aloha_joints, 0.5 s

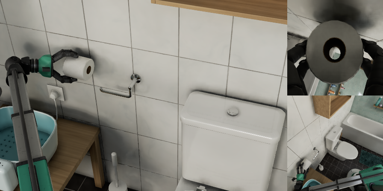R joints -84 225 225 -78 -96 75, 387 873 834, 96 -21 -21, 25 23 94, 86, tips 18 -53 147, 18 50 148, -18 50 148, -18 -52 147. Torso joints 555. Camera 44 -753 2053, 28 70 -65, 91 -41 -4
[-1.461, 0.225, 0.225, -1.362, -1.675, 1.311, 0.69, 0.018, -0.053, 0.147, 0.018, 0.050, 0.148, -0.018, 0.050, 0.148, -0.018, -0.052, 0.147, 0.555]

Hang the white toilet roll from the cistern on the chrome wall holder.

[-1.461, 0.225, 0.225, -1.379, -1.676, 1.309, 0.57, 0.018, -0.047, 0.148, 0.018, 0.038, 0.148, -0.018, 0.037, 0.147, -0.018, -0.038, 0.148, 0.497]
